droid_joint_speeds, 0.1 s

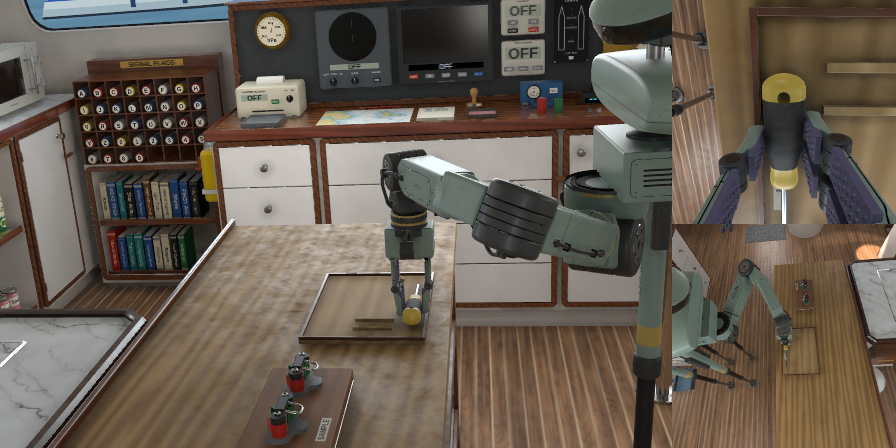R joints -61 112 76 133 65 85 -157, 548 -62 37, 0 0 -100, 99 -11 0, 31. Torso joints 619. Base. Camera 584 1419 685, 6 -95 -31, -100 -4 -7

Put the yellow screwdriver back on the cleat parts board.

[0.00, 0.00, 0.00, 0.00, 0.00, 0.00, 0.00, 0.62, 0.000, 0.000, 0.000, 0.00]
